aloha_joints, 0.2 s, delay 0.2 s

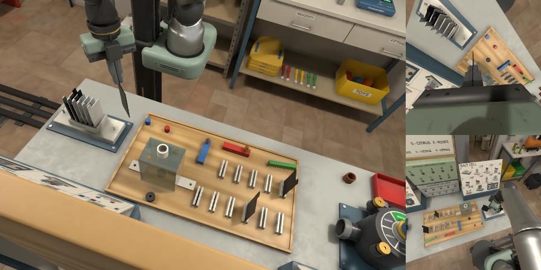R joints 42 20 -69 107 30 66 101, -3 -450 267, 12 -8 -99, 69 73 2, 1. Torso joints 576. Base. Camera 296 -895 757, -7 59 -81, 95 28 13
[0.733, 0.352, -1.211, 1.875, 0.521, 1.152, 1.764, 0.01, 0.576, 0.000, 0.000, 0.000]

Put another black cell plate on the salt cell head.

[0.844, 0.423, -1.362, 1.831, 0.579, 1.199, 2.094, 0.00, 0.575, 0.000, 0.000, 0.000]
